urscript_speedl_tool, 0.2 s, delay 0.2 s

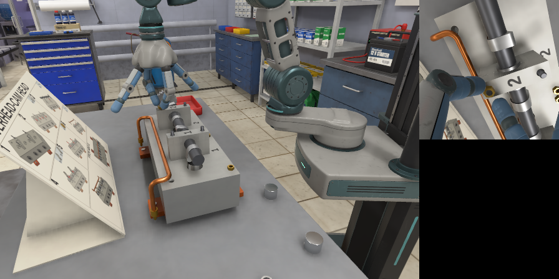R -140 233 670, 0 100 0, 67 0 -74, 18, tips 0 -19 158, 122 0 140, 0 18 157, -123 0 140. Base. Camera 413, -1 47 88, 100 3 0

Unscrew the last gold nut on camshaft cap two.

speedl(in_tool([0.000, -0.002, 0.003, 0.03, 0.00, 2.26]), a=5)
rq_move(222)
set_thumb([0.000, 0.000, 0.000])
set_index([0.000, 0.000, 0.000])
set_middle([0.000, -0.006, -0.001])
set_ring([0.000, 0.000, 0.000])
set_base([0.000, 0.000, 0.00])
